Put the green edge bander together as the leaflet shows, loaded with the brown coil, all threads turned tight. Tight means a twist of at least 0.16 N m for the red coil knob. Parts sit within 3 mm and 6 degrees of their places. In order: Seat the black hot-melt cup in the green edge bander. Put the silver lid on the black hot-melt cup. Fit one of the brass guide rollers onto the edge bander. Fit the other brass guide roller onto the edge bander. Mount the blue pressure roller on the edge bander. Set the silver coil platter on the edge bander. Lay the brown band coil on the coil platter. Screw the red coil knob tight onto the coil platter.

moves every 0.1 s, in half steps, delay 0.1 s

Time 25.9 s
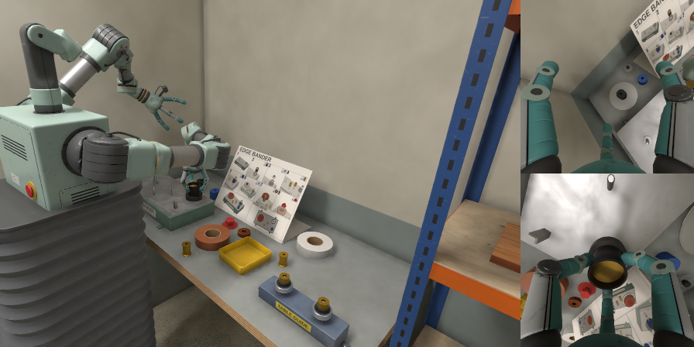C521 R435642559499600500561500579046t500470645i527516645m473516645e465582495 L409577607575557533541500409142t500582647i571459647m429459647e375501530

R499510498e495498504
R500510497e495496507
R500510497
R500514497
R500520497
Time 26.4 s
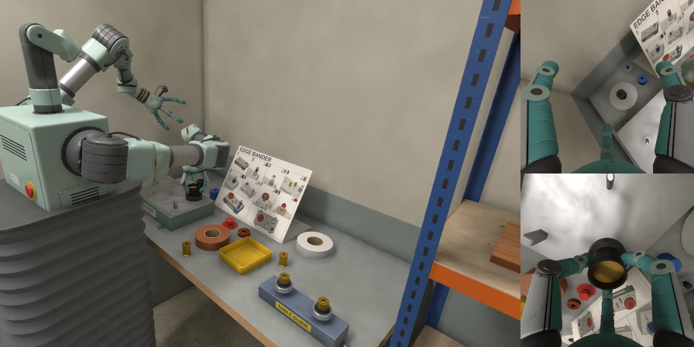C521 R435644559499600501561500579046t500469645i527515645m473516645e465581495 L408576606575557533541500409142t500582647i571459647m429459647e375501530

R500524497
R499528496i457474466m542473466
R499532496t500537479i456476467m543475467
R499536496
R499538496
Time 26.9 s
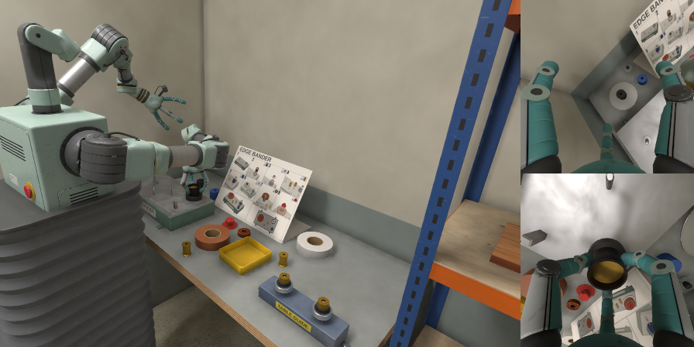C521 R435644559499600501561500579046t500469645i527516645m473516645e465581495 L408576606575557533541500409142t500582647i571459647m429459647e375502530

hold
hold
R502534496
R502528496
R502524496
R501520494
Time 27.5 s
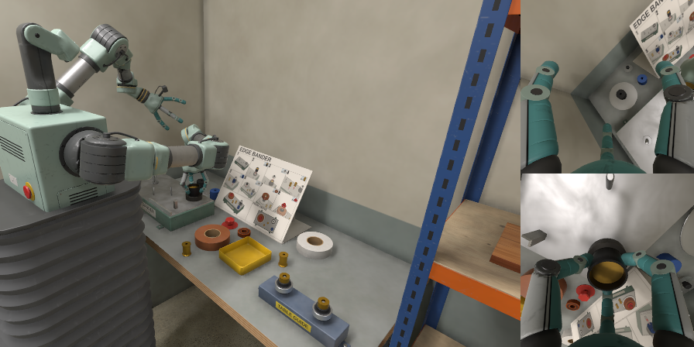C521 R435644559499600501561500580046t500469644i527516645m473516645e465581495 L408576606575557533541500409142t500582647i571459647m429459647e375502531

R501516494
R501512494
R501508494
R501504494
R501500494
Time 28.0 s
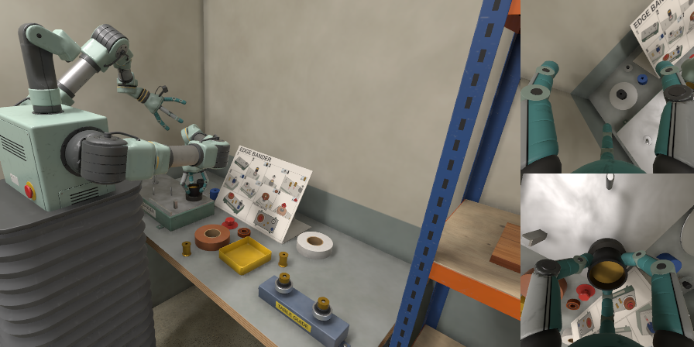C521 R435644559499600501561500580046t500469644i527516645m473516645e465581495 L408577606575557533541500409142t500582647i571459647m429459647e375502530

R501498494
R501496494
hold
hold
hold
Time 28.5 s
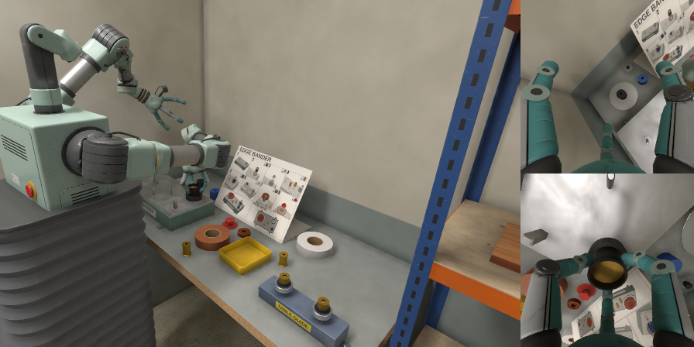C521 R435644559499600501561500579046t500469644i527516645m473516645e466581495 L408576607575557533541500409142t500582647i571459647m429459647e375501530

hold
hold
R499494496
hold
R499492498
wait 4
R500488497
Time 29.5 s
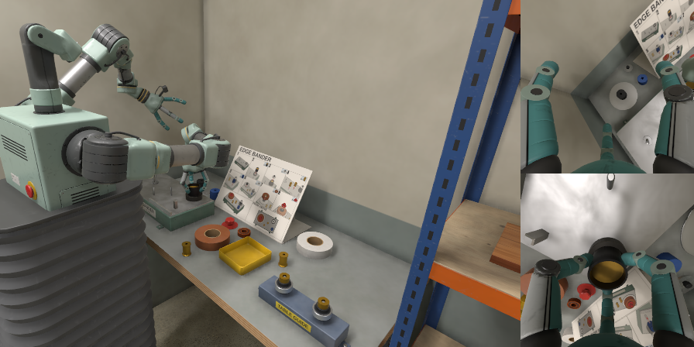C521 R435643559499600500561500579046t500469644i527516645m473516645e466580495 L409576606575557533541500409142t500582647i571459647m429459647e375501530

R499478496
R499466496
R499460496
R499462496
R499470496
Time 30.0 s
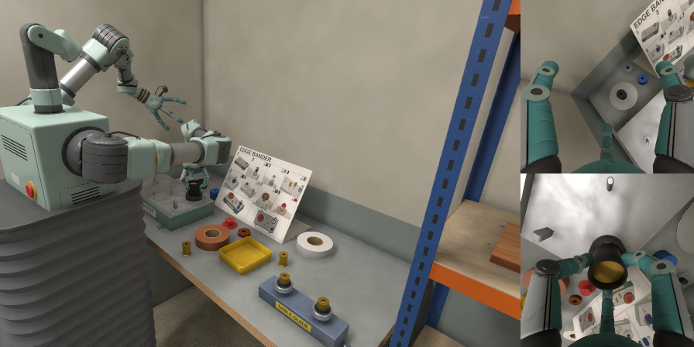C521 R435638559499600501561500579046t500469644i527516645m473516645e467577495 L409576607575557533541500409142t500582647i571459647m429459647e375501530

R499480498
hold
hold
hold
hold
hold
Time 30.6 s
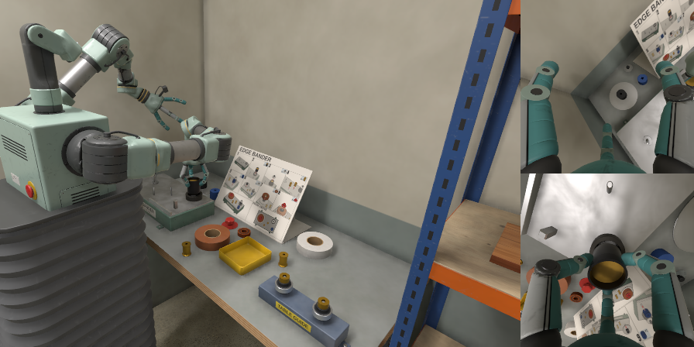C521 R435636559499600500561500579046t500469644i527516645m473516645e467575495 L409577607575557533541500409142t500582647i571459647m429459647e375501530

R499498496502500499500
R497502497
R500506497
R500510497
R500512497
R500512497
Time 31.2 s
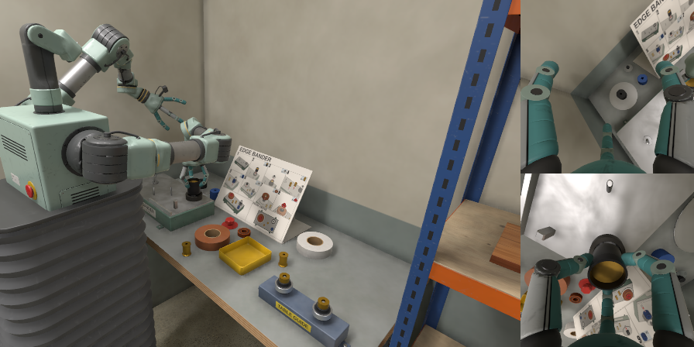C521 R435638559500600501561500579046t500469644i527516645m473516645e466576495 L409576607575557533541500409142t500582647i571459647m429459647e375501530

R499510498
R497510497
R497510497
R499510496
R500510497e494520499
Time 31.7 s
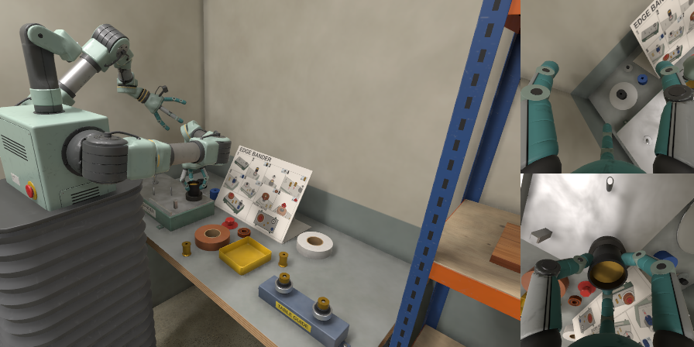C521 R435641559500600501561500579046t500469644i527516645m473516645e466578495 L409577607575557533541500409142t500582647i571459647m429459647e375501530

R500510497e494520499
R500512497e494518499
R500510497
R499512496
R499510496
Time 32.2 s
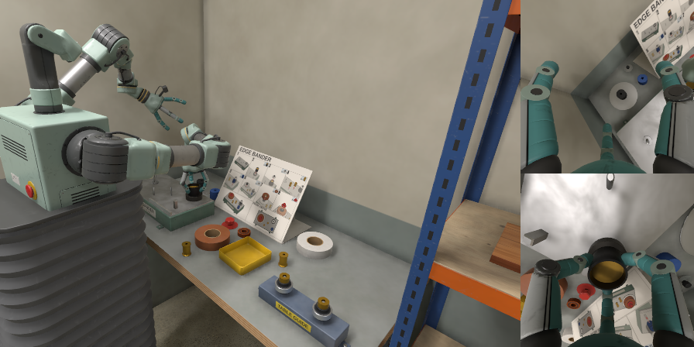C521 R435644559500600501561500579046t500469644i527516645m473516645e466581495 L409576607575557533541500409142t500582647i571459647m429459647e375501530

R499512496
R500516497
R500520497500500500500
R500526497
R500530497
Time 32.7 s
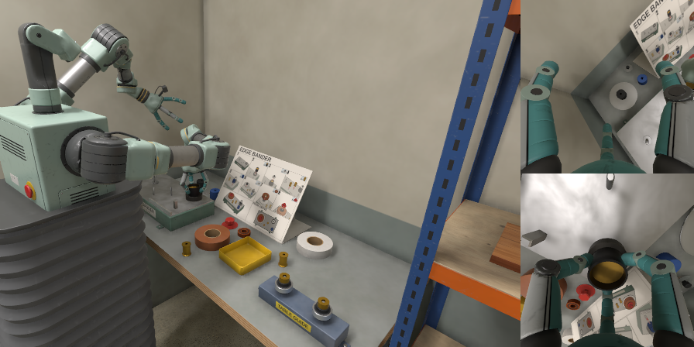C521 R435644559500600502561499579046t500470644i527516645m473516645e466582495 L408576606575557533541500409142t500582647i571459647m429459647e375501530

R500534497
R500538497
R500540497
hold
R500498500
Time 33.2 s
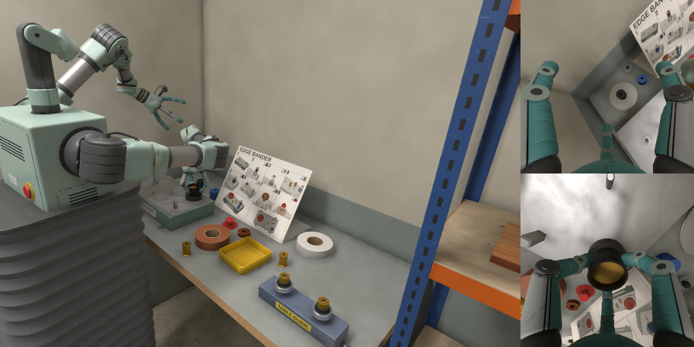C521 R435644559500600502561498579046t500470644i527516645m473516644e465582495 L408576606575557533541500409142t500582647i571459647m429459647e375502531

hold
hold
hold
hold
hold
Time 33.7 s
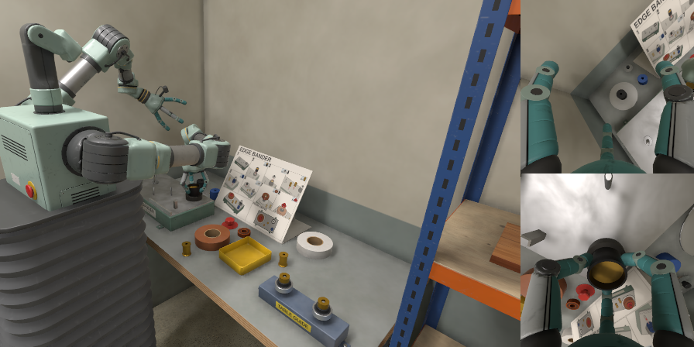C521 R435644560500600501561499579046t500469645i527516645m473515645e465581495 L409577607575557533541500409142t500582647i571459647m429459647e375501530

R498498494
R498496494
R499492493
R501490494
hold
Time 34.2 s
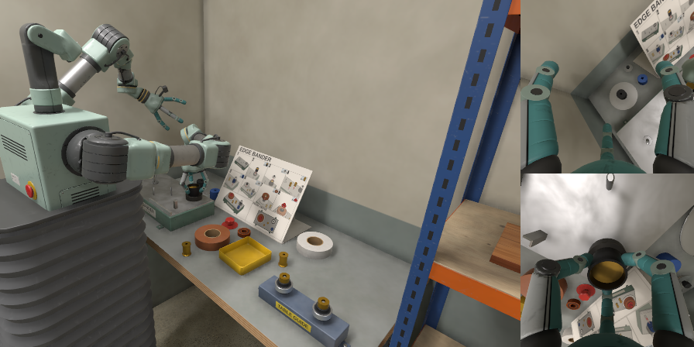C521 R435644559500600501561499579046t500469645i527516645m473515645e466581495 L409577607575557533541500409142t500582647i571459647m429459647e375501530

hold
hold
R497494497
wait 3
R499488496
R499480496
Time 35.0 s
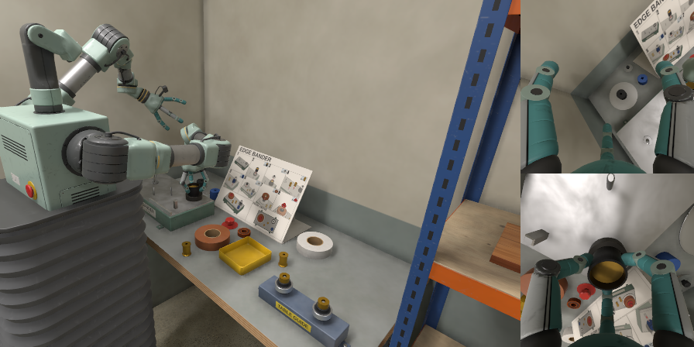C521 R435643559500600501561499579046t500469644i527516645m473516645e466580495 L409576607575557533541500409142t500582647i571459647m429459647e375501530

R499470496
R500464497
R500464497
R499470496
R499480496
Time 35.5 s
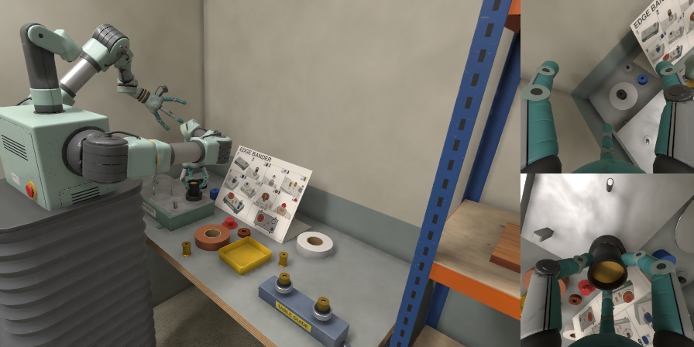C521 R435638559500600501561499579046t500469644i527516645m473515645e467576495 L408576606575557533541500409142t500582647i571459647m429459647e375501530

hold
hold
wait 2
R499496498
R499498498502500499500
R498500501503500500500
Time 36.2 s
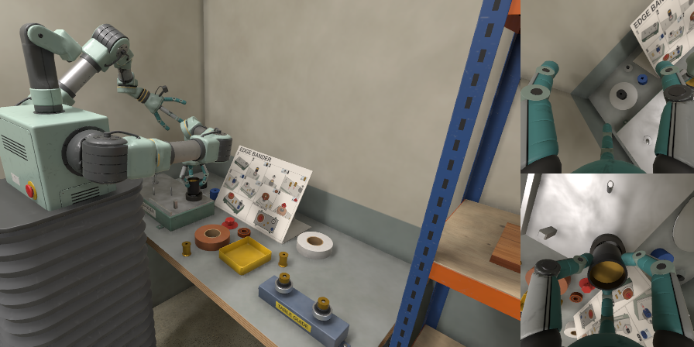C521 R435636559500600501561499579046t500469644i527516645m473515645e467575495 L409577607575557533541500409142t500582647i571459647m429459647e375501530

R500504500
R500508500
R500510497
R500510497
R499510496
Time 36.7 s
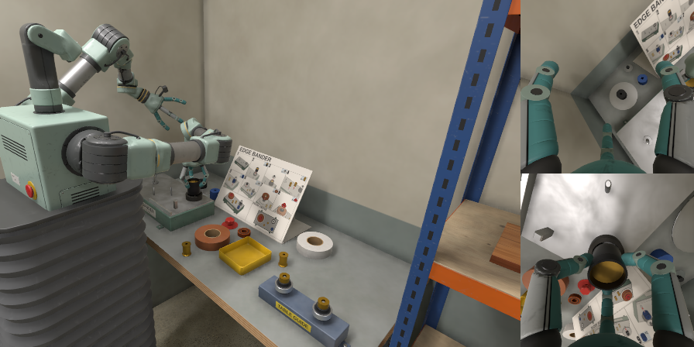C521 R435638560499600502561499579046t500469644i527516645m473515645e467577495 L409577607575557533541500409142t500582647i571459647m429459647e375501530

R500510497
R497510497
R499510498
R497510497
R500512497
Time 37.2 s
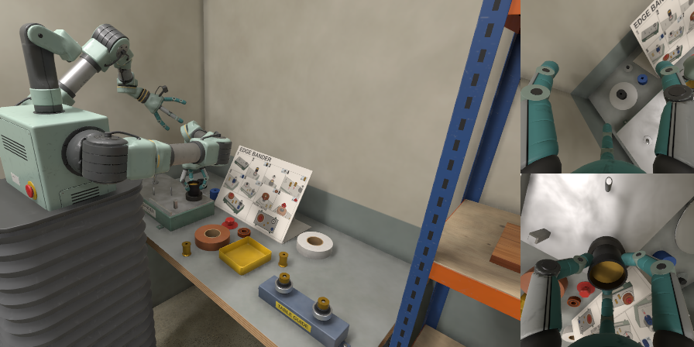C521 R435641560499600502561498579046t500469645i527516645m473515645e466579495 L409576606575557533541500409142t500582647i571459647m429459647e375501530

R500512497
R500510497
R499510498502500499500
R499510498
R499510496e494520499
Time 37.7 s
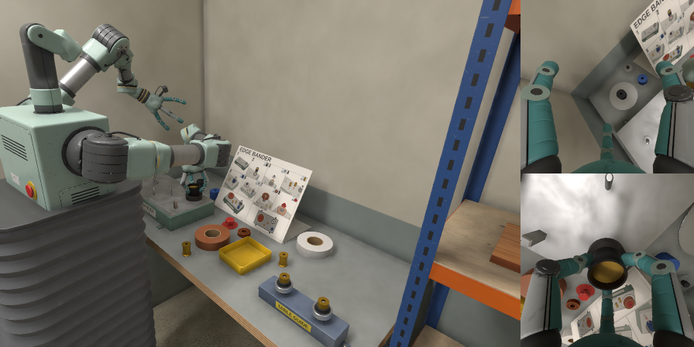C521 R435644560500600503561498579046t500469644i527516645m473515645e466580495 L409577607575557533541500409142t500582647i571459647m429459647e375501530

R499514496e493522501
R500518497e493522501
R500524497e493518501
R500528497
R500532497
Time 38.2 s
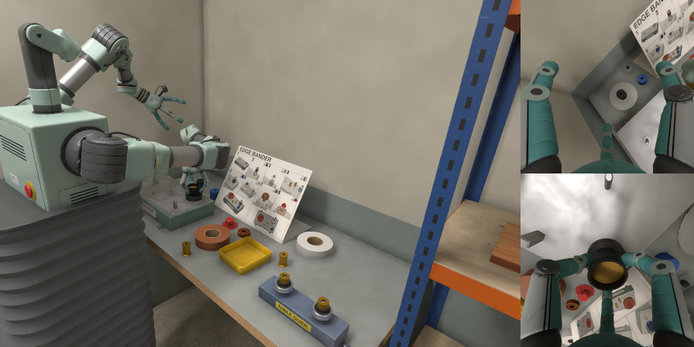C521 R435644560500600503561497579046t500469644i527516645m473515645e466582495 L408576606575557533541500409142t500582647i571459647m429459647e375501530

R500536497
R500540497
hold
R501498502500500500500
R502498499
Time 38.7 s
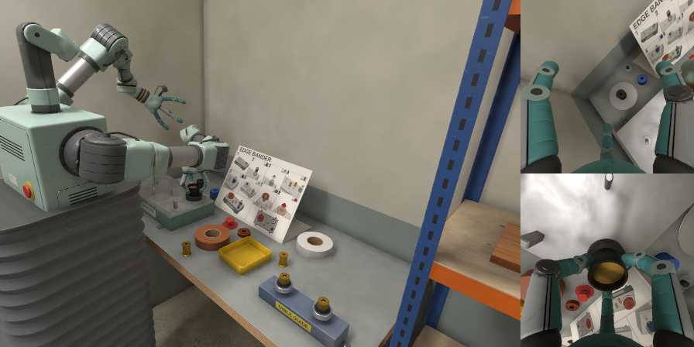C521 R435644560500600504561497579046t500470644i526516645m473516644e465582495 L408576606575557533541500409142t500582647i571459647m429459647e375502531

hold
R499500498500500500500
hold
hold
R499498496
